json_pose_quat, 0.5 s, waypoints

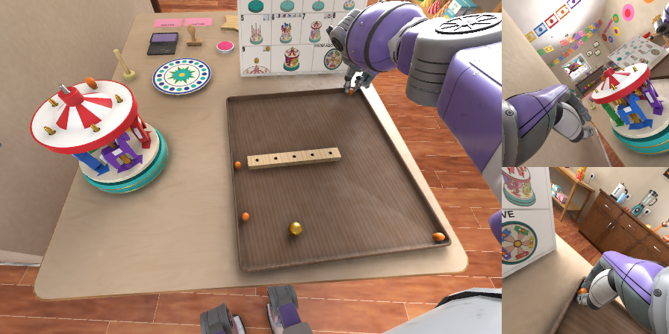R 612 -521 753, 0 0 -100, -8 -100 0, 3, tips 15 34 124, 16 59 126, 6 44 69, -10 40 61. L 518 362 909, 43 -24 -87, -76 42 -50, 10, tips 15 -34 125, 21 -60 126, 4 -59 125, -12 -60 122. Base. Head -18 59. Camera 174 -21 1205, 48 -16 -86, -31 -95 0
{"right": {"position": [0.612, -0.521, 0.753], "rotation": [0.002, 0.999, -0.041, 0.000], "gripper": 0.003, "thumb": [0.015, 0.034, 0.124], "index": [0.016, 0.059, 0.126], "middle": [0.006, 0.044, 0.069], "ring": [-0.010, 0.040, 0.061]}, "left": {"position": [0.518, 0.362, 0.909], "rotation": [0.130, -0.488, 0.834, -0.222], "gripper": 0.010, "thumb": [0.015, -0.034, 0.125], "index": [0.021, -0.060, 0.126], "middle": [0.004, -0.059, 0.125], "ring": [-0.012, -0.060, 0.122]}, "base": [0.000, 0.000, 0.000], "head": [-0.318, 1.036]}

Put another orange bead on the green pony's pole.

{"right": {"position": [0.612, -0.521, 0.770], "gripper": 0.000, "thumb": [0.016, 0.045, 0.121], "index": [0.018, 0.049, 0.122], "middle": [0.006, 0.044, 0.064], "ring": [-0.010, 0.041, 0.057]}, "left": {"thumb": [0.015, -0.034, 0.124], "middle": [0.004, -0.060, 0.125], "ring": [-0.012, -0.061, 0.122]}}
